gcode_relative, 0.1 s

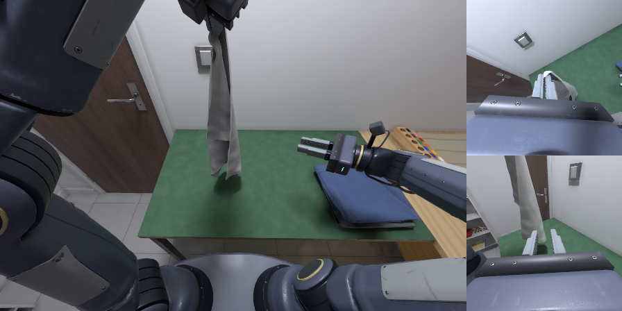R 400 -206 1107, 51 84 -18, 86 -51 0, 26. L 450 35 1379, 74 -1 -67, -39 -81 -43, 3. Base. Head 0 49. Camera 50 -1 1461, 66 0 -75, 0 -100 0

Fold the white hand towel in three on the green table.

T2 G91 G1 X0.0 Y0.0 Z0.0 A0.0 B0.0 C0.0 S1.3
